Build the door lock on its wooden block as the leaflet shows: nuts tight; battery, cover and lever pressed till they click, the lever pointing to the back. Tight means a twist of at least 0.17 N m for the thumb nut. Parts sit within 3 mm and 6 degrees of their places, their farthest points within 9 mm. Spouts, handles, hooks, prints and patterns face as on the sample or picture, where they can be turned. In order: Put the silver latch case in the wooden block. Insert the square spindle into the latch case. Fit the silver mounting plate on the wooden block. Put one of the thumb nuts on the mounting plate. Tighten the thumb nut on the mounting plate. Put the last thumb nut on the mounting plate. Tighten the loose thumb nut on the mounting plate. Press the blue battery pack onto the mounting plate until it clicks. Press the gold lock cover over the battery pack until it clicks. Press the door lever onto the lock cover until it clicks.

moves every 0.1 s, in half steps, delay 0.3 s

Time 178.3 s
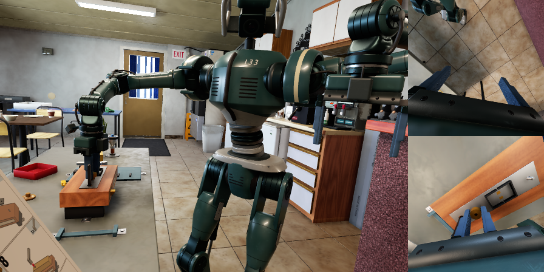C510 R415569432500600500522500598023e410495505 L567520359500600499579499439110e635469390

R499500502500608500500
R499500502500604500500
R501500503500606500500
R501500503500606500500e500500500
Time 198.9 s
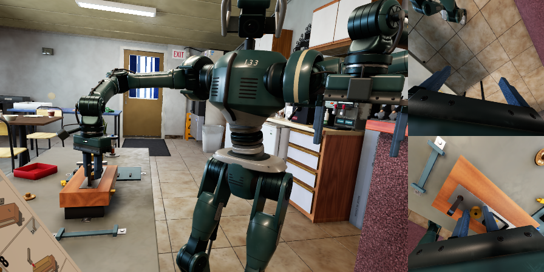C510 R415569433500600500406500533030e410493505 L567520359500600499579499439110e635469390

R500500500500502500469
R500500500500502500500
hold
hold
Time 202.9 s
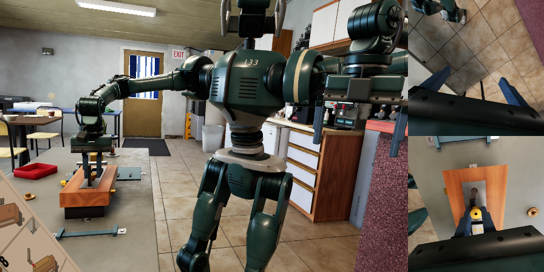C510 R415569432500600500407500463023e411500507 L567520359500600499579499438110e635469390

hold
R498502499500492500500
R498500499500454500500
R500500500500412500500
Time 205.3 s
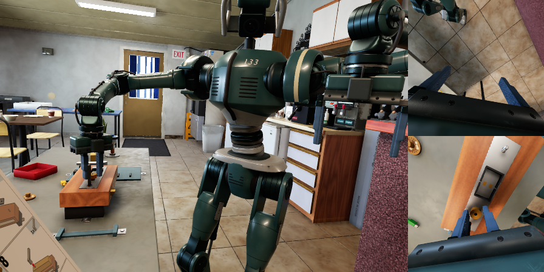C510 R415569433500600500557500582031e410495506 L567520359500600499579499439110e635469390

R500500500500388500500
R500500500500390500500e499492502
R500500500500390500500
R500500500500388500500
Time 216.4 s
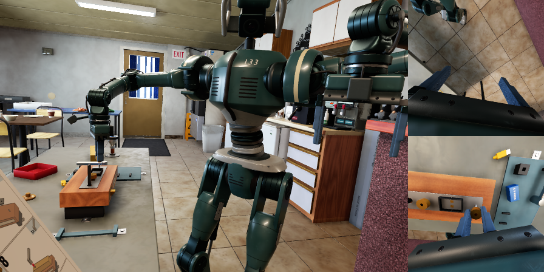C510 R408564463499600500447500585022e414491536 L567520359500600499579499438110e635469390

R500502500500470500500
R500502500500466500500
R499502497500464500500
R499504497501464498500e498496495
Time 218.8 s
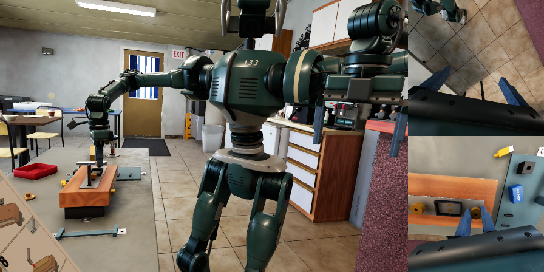C510 R408569462500600500457500590022e413491534 L567520359500600499579499438110e635469390

R500500500500608500500
R500500500500608500500
R500500500500610500500e499494497
R500500500500608500500
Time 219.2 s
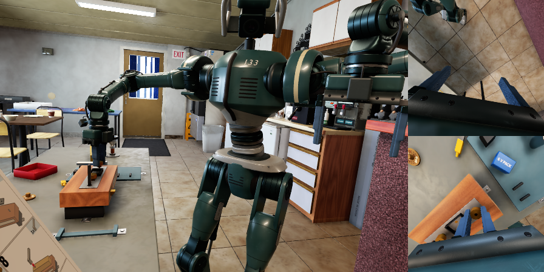C510 R408569462500600499535500594022e414492535 L567520359500600499579499438110e635469390

R501500498500610500500
R500500500500610500500
R500500500500608500500
R500500500501608498500
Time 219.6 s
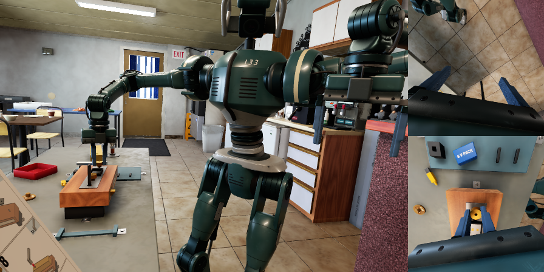C510 R408569463500600499592500540022e414492535 L567520359500600499579499439110e635469390

R500500500501608498500
R500500500500608500500
R500500500500610500500e499494497
R500500500501610498500
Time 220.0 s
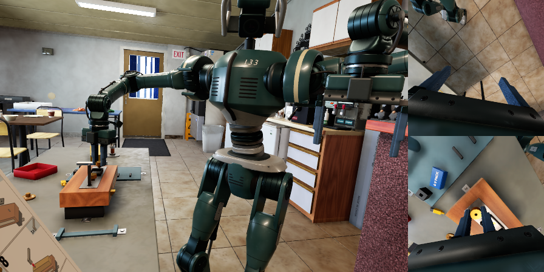C510 R408569463500600499592500462022e414493535 L567520359500600499579499438110e635469390

R500498500500608500500
R500498500500608500500
R500498500500608500500
R500498500500610500500
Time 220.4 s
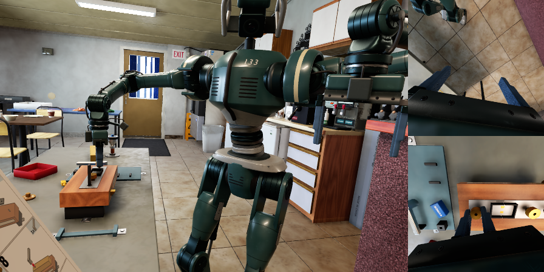C510 R408569462500600500537500407022e414492535 L567520359500600499579499439110e635469390

R500498500500610500500
R500498500500608500500
R500498500501608498500
R500498500501600498500e499496497
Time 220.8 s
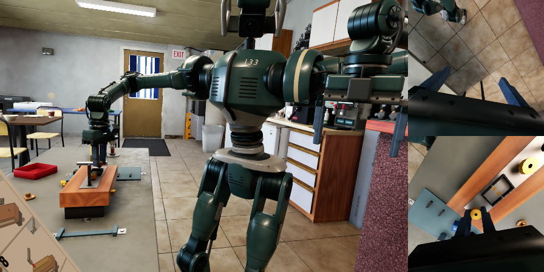C510 R408569462500600499459499409022e414493535 L567520359500600499579499438110e635469390

R500498500500564500500
R500498500500524500500
hold
hold
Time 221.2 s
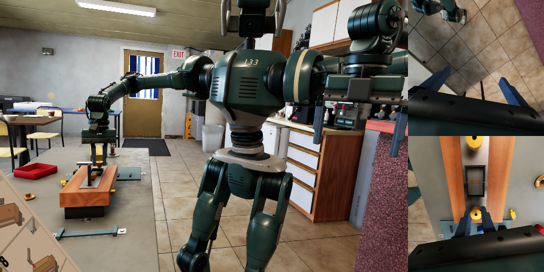C510 R408569462500600499407500464022e414494535 L567520359500600499579499438110e635469390

R500498500500500500510
R500498500500500500509
hold
hold
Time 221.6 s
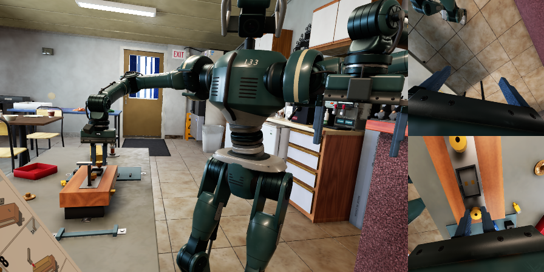C510 R408569462500600499403500474022e414493535 L567520359500600499579499438110e635469390

R500502500500494500500
R500502500500456500500
R500500500500414500500
R500500500500392500500
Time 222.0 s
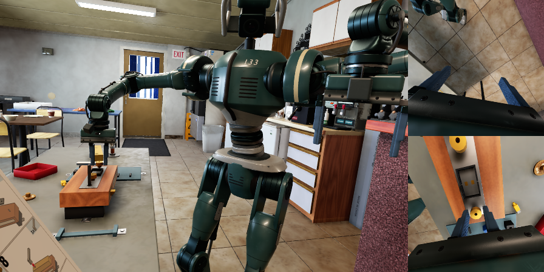C510 R408569462500600499403500475031e414493535 L567520359500600499579499438110e635469390

R502500501500390500500
R500500500500388500500
R500500500500388500500e499496497
R500500500500388500500
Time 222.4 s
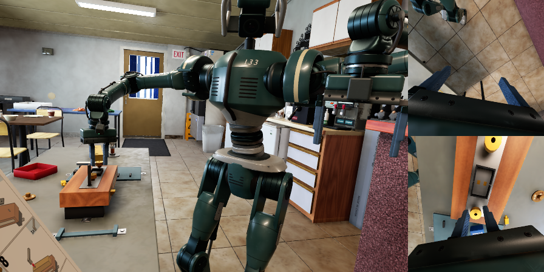C510 R408569462500600499429499430031e414494535 L567520359500600499579499438110e635469390

R500500500500388500500
R500500500500390500500
R500500500500388500500
R500500500500388500500e498490499
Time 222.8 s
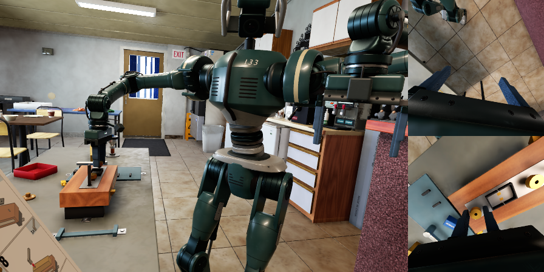C510 R408569462500600499504499400031e414493535 L567520359500600499579499438110e635469390

R500500500500388500500
R500498500500390500500
R500500500500388500500
R500500500500388500500
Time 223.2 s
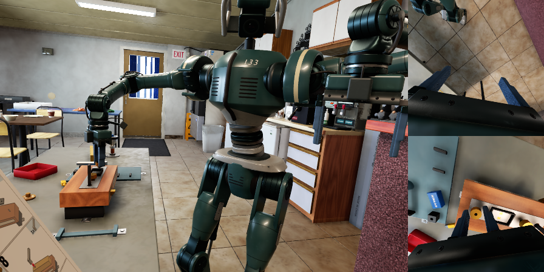C510 R408569463500600500576499435031e414493535 L567520359500600499579499438110e635469390

R500500500499388502500
R500500500500388500500
R500500500500390500500
R500500500500390500500e499494497
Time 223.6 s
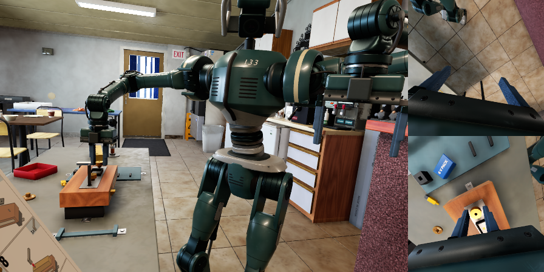C510 R408569462500600500599500510031e414492535 L567520359500600499579499438110e635469390

R500500500500390500500
R498500499498390499500
R500502500500390500500
R499500502500390500500
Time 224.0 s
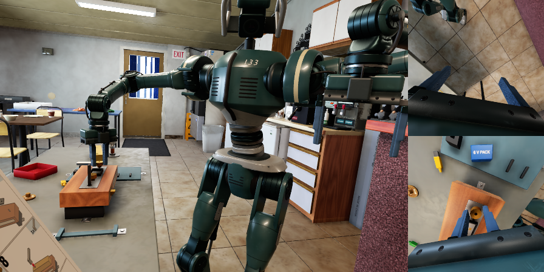C510 R408569462500600500559500581031e414492535 L567520359500600499579499439110e635469390

R500500500500388500500
R500500500500388500500e498490499
R500500500500390500500
R500498500498388499500
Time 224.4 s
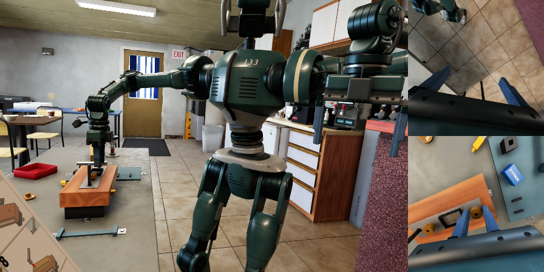C510 R408569462500600500482500598031e414492534 L567520359500600499579499438110e635469390

R502500501500396500500
R500500500500436500500
R500500500500476500500
hold
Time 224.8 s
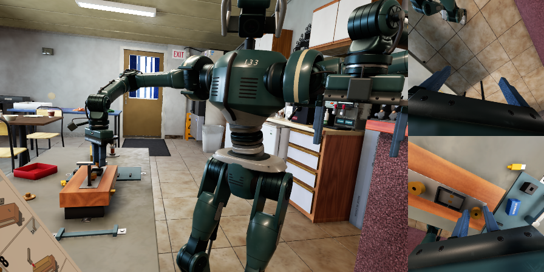C510 R408569462500600500415500553031e414491534 L567520359500600499579499438110e635469390

R500500500500500500469
hold
hold
hold
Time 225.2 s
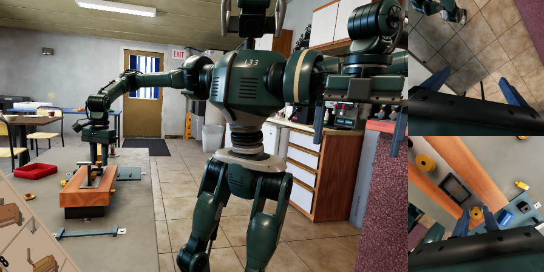C510 R408569463500600500404500526031e414491534 L567520359500600499579499438110e635469390

R500500500500508500500
R500500500500546500500
R500500500500588500500
R500500500500608500500
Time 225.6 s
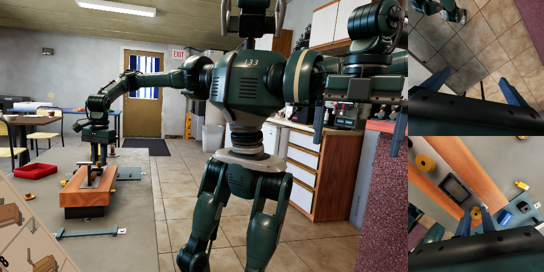C510 R408569463500600500404500527022e414491534 L567520359500600499579499438110e635469390

R500500500500610500500
R500500500500612500500e499494497
R500500500500612500500
R500500500500610500500
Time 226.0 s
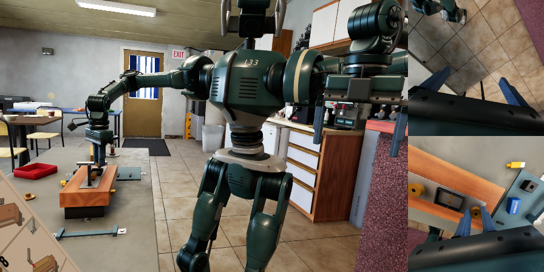C510 R408569463500600500430500572022e414492535 L567520359500600499579499438110e635469390

R500500500500612500500
R500500500500612500500
R500500500500612500500
R500500500500612500500
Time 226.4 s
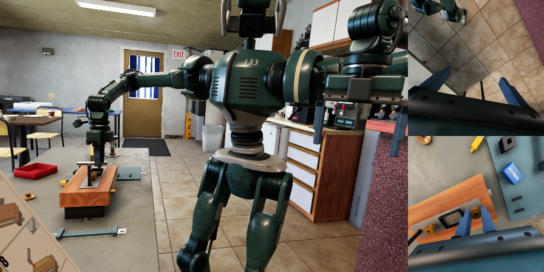C510 R408569462500600499505501600022e414491535 L567520359500600499579499439110e635469390

R500500500501612498500
R500500500501610498500e499496497
R500500500500612500500
R500500500500612500500
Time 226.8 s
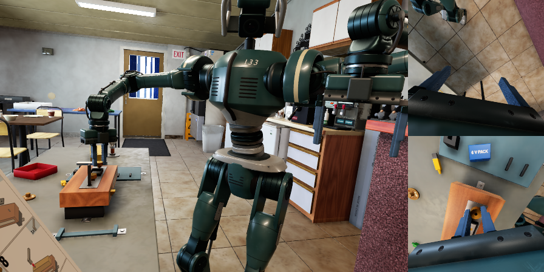C510 R408569462500600499577501564022e414492535 L567520359500600499579499438110e635469390

R500500500501612498500
R500498500501610498500
R500498500500612500500
R500498500501612498500
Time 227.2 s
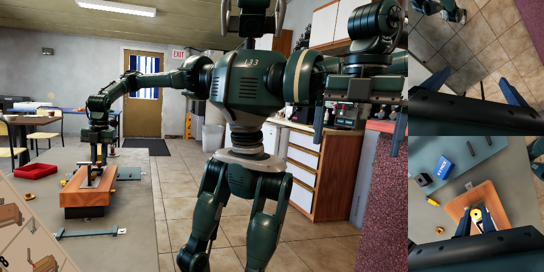C510 R408569462500600499599500487022e414492535 L567520359500600499579499438110e635469390

R500498500501612498500e499496497
R500498500500612500500
R500498500500612500500
R500498500500610500500
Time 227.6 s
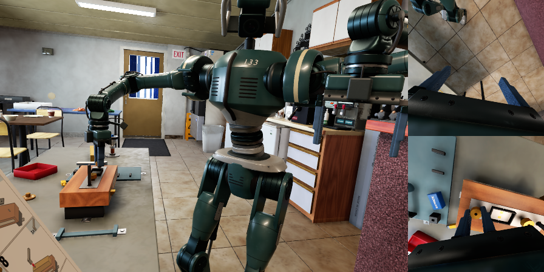C510 R408569462500600500558500418022e414493535 L567520359500600499579499438110e635469390

R500498500500610500500
R500498500500612500500
R500498500500612500500e499494502
R500498500500612500500
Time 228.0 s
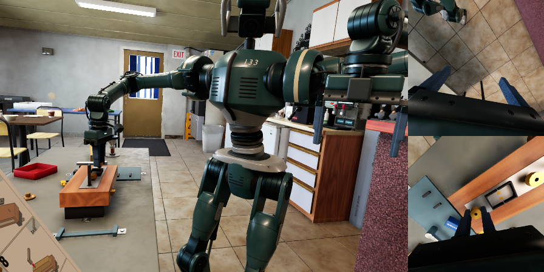C510 R408569462500600500479500402022e414493535 L567520359500600499579499438110e635469390

R500498500500604500500
R500498500500566500500
R500498500500524500500
hold
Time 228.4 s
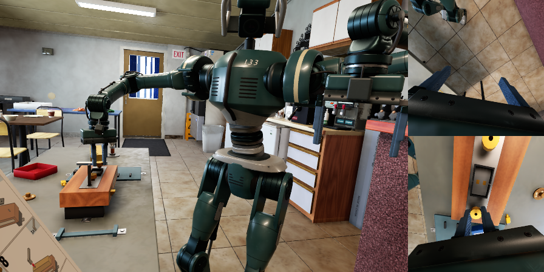C510 R408569463500600500414500449022e414493535 L567520359500600499579499438110e635470390

hold
hold
hold
hold
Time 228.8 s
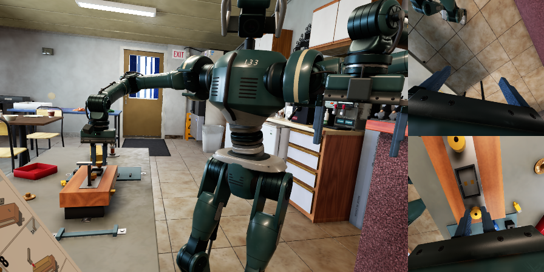C510 R408569463500600500403500476022e414494535 L567520359500600499579499438110e635470390

R501496498
hold
hold
R500496500500500500510
R500496500500500500508
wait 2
R500502500500476500500
R500502500500432500500
R500500500500400500500
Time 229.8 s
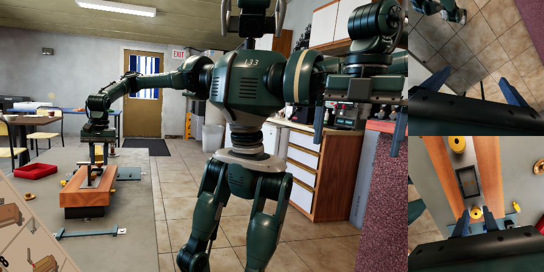C510 R408568462500600499403500476030e414493535 L567520359500600499579499439110e635469390

R500500500500390500500
R500500500500390500500
R500500500500390500500e499494497
R500500500500388500500
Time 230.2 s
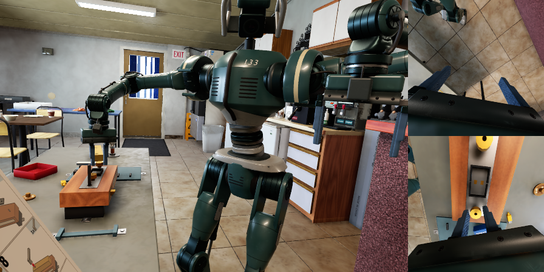C510 R408568462500600499422500438030e414494535 L567520359500600499579499438110e635470390

R500500500500388500500
R502500501500390500500
R500500500500388500500
R500500500500388500500
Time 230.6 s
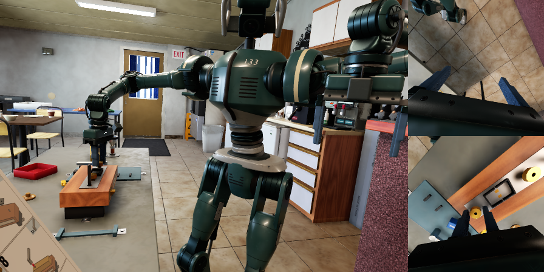C510 R408568462500600499492499400030e414493535 L567520359500600499579499438110e635469390

R500500500500390500500e498490499
R500500500500388500500
R500500500500390500500
R500500500500390500500
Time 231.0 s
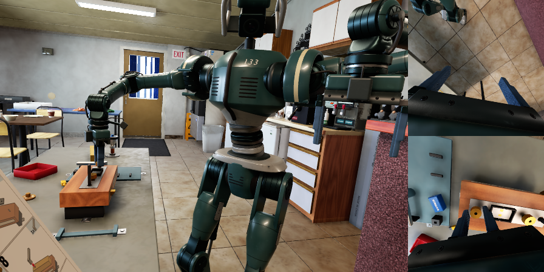C510 R408568462500600499568500426030e414493535 L567520359500600499579499438110e635469390

R500500500500388500500
R500500500500388500500
R500500500500388500500
R500500500500390500500
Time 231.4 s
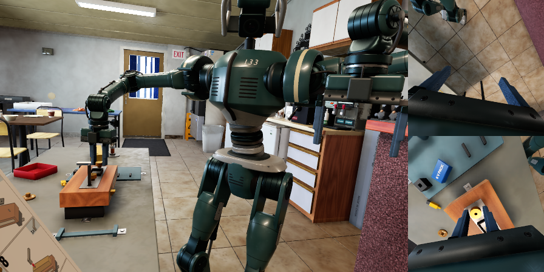C510 R408568462500600500600500499030e414492535 L567520359500600499579499438110e635469390

R500500500498388499500e499492502
R500500500498390499500
R498498499499390502500
R500500500499390502500
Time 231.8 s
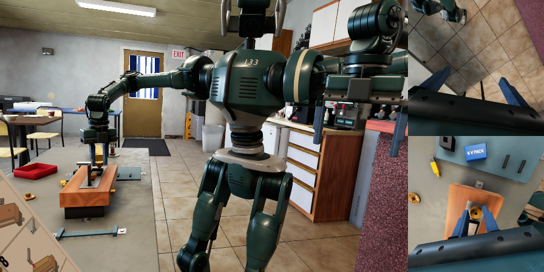C510 R408568462500600500568500573030e414493535 L567520359500600499579499438110e635469390

R500500500500388500500
R500500500500388500500
R500500500500388500500
R500500500500388500500e498490499
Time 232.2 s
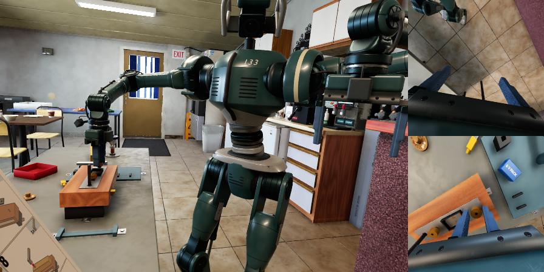C510 R408568462500600499494501600030e414492535 L567520359500600499579499438110e635469390

R500500500500388500500
R500500500500412500500
R502500501500458500500
R500500500500490500500
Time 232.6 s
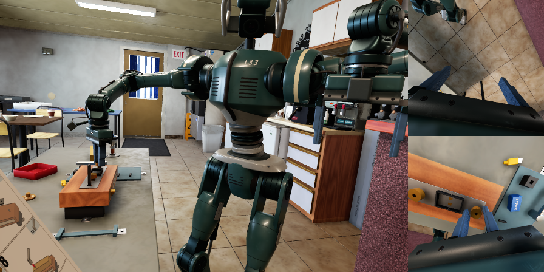C510 R408568462500600500422500563030e414491534 L567520359500600499579499438110e635470390

hold
R500500500500500500469
hold
hold
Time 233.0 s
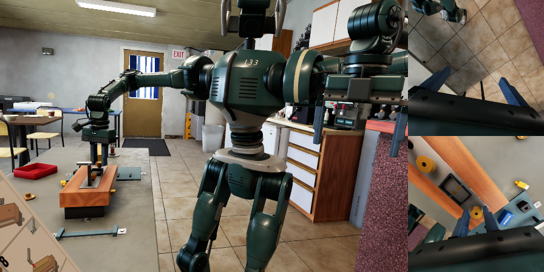C510 R408568462500600500404500528030e413491534 L567520359500600499579499438110e635470390

hold
R500500500500524500500
R500500500500568500500
R500500500500600500500
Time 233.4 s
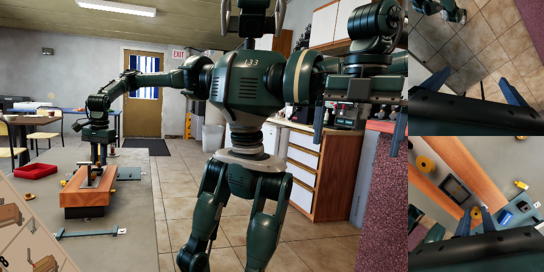C510 R408568462500600500404500528023e413491534 L567520359500600499579499438110e635470390

R500500500500610500500
R500500500500612500500
R502500501500612500500
R502500501500610500500e500498500
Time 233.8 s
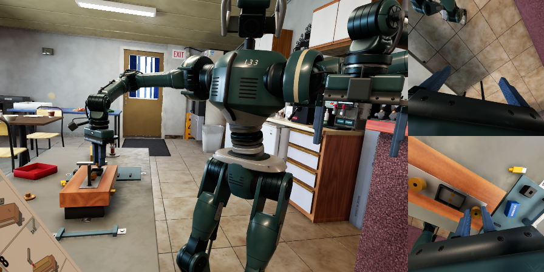C510 R408568462500600500424500565023e414491534 L567520359500600499579499438110e635470390

R502500501500612500500
R501500498500610500500
R501500498500610500500
R501500498500612500500
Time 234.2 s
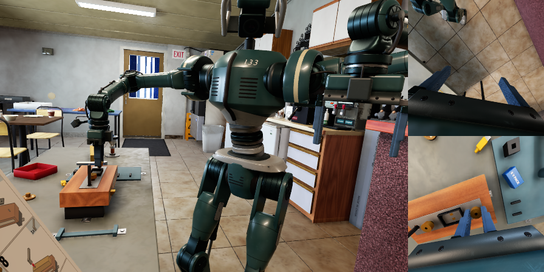C510 R408568462500600500496500600023e414492535 L567520359500600499579499439110e635469390

R501500498500612500500e499496502
R501500498500612500500
R501500498500610500500
R501500498500610500500
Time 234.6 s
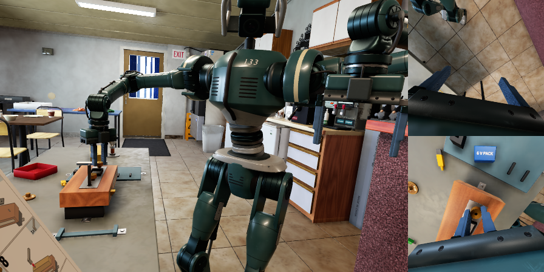C510 R408568463500600500571500571023e414493535 L567520359500600499579499438110e635469390

R501500498500610500500
R501500498500610500500
R501500498500612500500e499496497
R501500498500612500500
